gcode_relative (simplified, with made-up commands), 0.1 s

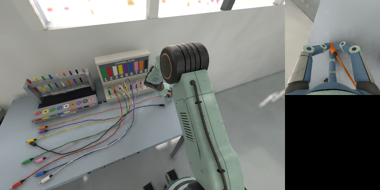R 488 -248 15, -3 -65 -76, 4 76 -65, 12, tips 0 -15 145, 12 6 145, -12 6 145. Base. Camera 47 177 631, 62 -29 -73, -42 -91 0

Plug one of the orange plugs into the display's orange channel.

G91 G1 X1.5 Y1.2 Z8.9 A1.4 B0.0 C0.0 S0.0
M100 (thumb) 0.0 1.6 -0.6
M100 (index) -1.5 -1.4 -1.0
M100 (middle) 1.5 -1.0 -1.0
